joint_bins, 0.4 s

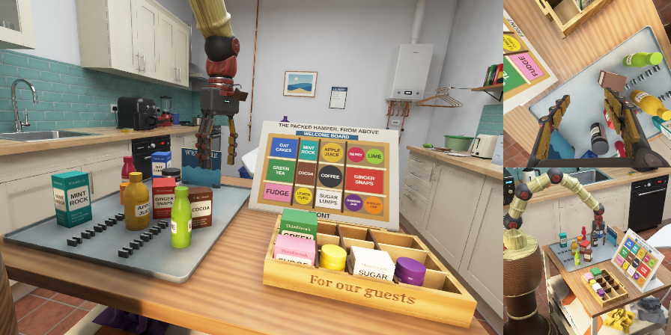R joints 12 26 29 84 -1 41 -71, 628 -133 161, -1 -1 -100, -86 52 1, 74. Torso joints 361. Base. Camera 39 -360 288, 95 22 -22, 24 -97 7

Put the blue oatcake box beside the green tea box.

101 142 120 109 129 141 194 143 128 128 128 128
